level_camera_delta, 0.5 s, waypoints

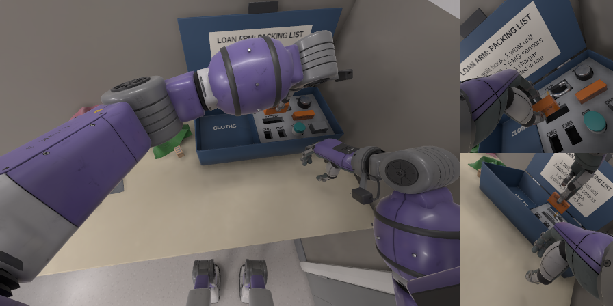R 235 442 203, 0 100 1, -43 -1 90, 38, tips 15 20 125, 24 74 125, 6 73 126, -10 40 66. L 139 373 385, 0 100 0, 15 0 -99, 17, tips 16 -31 125, 23 -63 125, 6 -63 125, -10 -43 56. Base. Head 0 60. Camera 1285, 0 87 50, 100 0 0

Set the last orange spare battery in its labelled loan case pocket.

R500500500500498500501t500499500i500500501m500500500r500501499 L508520509500499499486t502484495i500508498m499507497r500500500 B500500500
